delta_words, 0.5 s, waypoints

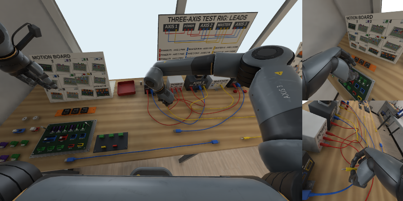R 82 501 390, -16 97 19, 94 20 -26, 0, tips 16 34 108, 24 53 109, 6 45 63, -14 43 56. L -399 274 299, 25 97 -2, 88 -23 -42, 20, tips 16 -28 124, 25 -65 124, 6 -65 124, -13 -41 66. Base. Camera 558, 0 78 62, 100 0 0

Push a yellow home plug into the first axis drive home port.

R left 3 down 9 away 32 tipaway 1 cw 6t502506498i500495497m500500500r500500500 L tipaway 0t500500500i500499500m500499500r500500500 B500500500
